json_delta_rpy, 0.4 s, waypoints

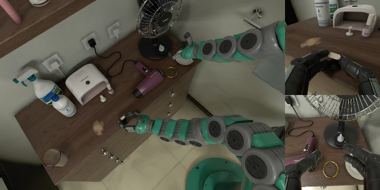R 637 -424 179, 70 -30 -65, -40 -92 0, 44, tips 0 -31 145, 12 30 146, -12 30 146. L 753 -46 24, 94 8 -34, 5 -99 -10, 13, tips 0 16 146, 12 -15 147, -12 -13 147. Camera 497 150 903, 23 -37 -90, -90 -42 -6

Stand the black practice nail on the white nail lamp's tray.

{"right": {"position": {"x": 0.0, "y": 0.1, "z": 0.0}, "rotation": {"roll": -0.2, "pitch": 0.1, "yaw": 0.1}, "thumb": {"thumb_x": 0.0, "thumb_y": 0.2, "thumb_z": 0.0}, "index": {"index_x": 0.0, "index_y": 0.2, "index_z": -0.1}, "middle": {"middle_x": 0.0, "middle_y": 0.4, "middle_z": -0.1}}, "left": {"position": {"x": 32.9, "y": -1.9, "z": 33.8}, "rotation": {"roll": -0.2, "pitch": 0.6, "yaw": 0.0}, "grip": 0.00, "thumb": {"thumb_x": 0.0, "thumb_y": -9.6, "thumb_z": -4.0}, "index": {"index_x": 0.0, "index_y": 7.5, "index_z": -3.4}, "middle": {"middle_x": 0.0, "middle_y": 5.5, "middle_z": -2.4}}}
